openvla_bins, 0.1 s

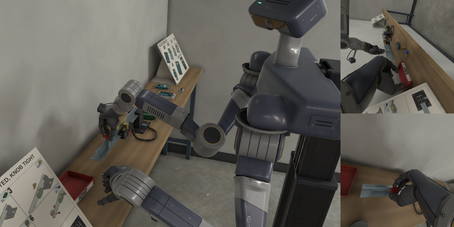R -234 82 1144, -5 90 43, -73 -33 60, 15, tips 24 30 124, 24 63 126, 5 58 124, -10 41 57, -21 40 52. L -191 240 872, -72 53 45, -23 44 -87, 20, tips 15 -22 124, 15 -71 125, 7 -44 74, -10 -40 66, -21 -39 59. Base. Camera 721, 5 -90 -44

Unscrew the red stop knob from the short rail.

127 128 128 129 117 122 1 128 128 128 128 128 128 128 129 129 128 128 128 128 129 127 128 128 128 128 128 128 53 128 128 128 128 128 128 128 128 128 128 128 128 128 128 128 128 128 128
